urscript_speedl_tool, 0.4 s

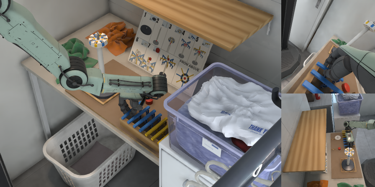R -95 1366 1367, -8 99 7, -76 -11 64, 7, tips 20 42 149, 31 68 150, 8 69 149, -13 48 78. Camera 1437, -2 68 73, 100 3 0

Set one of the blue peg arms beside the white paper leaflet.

speedl(in_tool([0.001, 0.002, -0.016, 0.00, 0.00, 0.00]), a=5)
rq_move(255)
set_thumb([0.005, 0.023, -0.013])
set_index([-0.003, -0.011, -0.006])
set_middle([0.000, -0.011, -0.006])
set_ring([0.000, 0.000, -0.008])
